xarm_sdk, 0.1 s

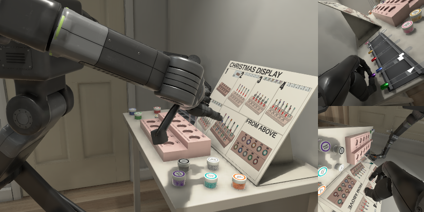R 534 -216 177, 71 50 -50, -58 82 0, 12, tips 15 28 124, 15 66 126, 6 44 74, -10 41 65, -22 39 59. L 518 445 26, 6 -4 -100, -41 91 -6, 0, tips 18 -36 106, 18 -56 108, 7 -45 63, -10 -43 56, -22 -41 51. Base. Camera 488 -840 367, -13 96 -26, 99 13 0
right.set_servo_cartesian([533.7, -216.2, 177.2, 179.9, 59.9, -144.8])
right.set_gripper_position(103)
right.move_thumb(14.9, 28.2, 124.3)
right.move_index(15.2, 65.9, 125.5)
right.move_middle(5.8, 43.8, 74.5)
right.move_ring(-9.6, 40.5, 65.5)
right.move_little(-21.6, 39.1, 59.1)
left.set_servo_cartesian([517.9, 444.5, 25.7, -176.3, 2.2, -155.6])
left.set_gripper_position(0)
left.move_thumb(18.0, -35.6, 106.1)
left.move_index(18.5, -56.3, 108.0)
left.move_middle(6.6, -44.6, 62.6)
left.move_ring(-10.1, -43.0, 55.7)
left.move_little(-21.7, -41.3, 51.0)
base.move(0.0, 0.0, 0.0)

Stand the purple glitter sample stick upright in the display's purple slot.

right.set_servo_cartesian([533.4, -216.2, 177.5, 179.9, 60.0, -144.8])
right.set_gripper_position(102)
right.move_index(15.0, 65.6, 125.4)
right.move_middle(5.7, 44.0, 74.7)
right.move_ring(-9.6, 40.5, 65.6)
right.move_little(-21.5, 39.1, 59.1)
left.set_servo_cartesian([516.5, 429.1, 50.6, -176.1, 8.9, -155.4])
left.move_thumb(18.9, -42.3, 103.1)
left.move_index(19.9, -51.0, 105.2)
left.move_middle(6.6, -44.6, 62.5)
left.move_ring(-10.2, -43.3, 55.4)
left.move_little(-21.3, -41.3, 51.0)
base.move(0.1, 0.0, 0.0)
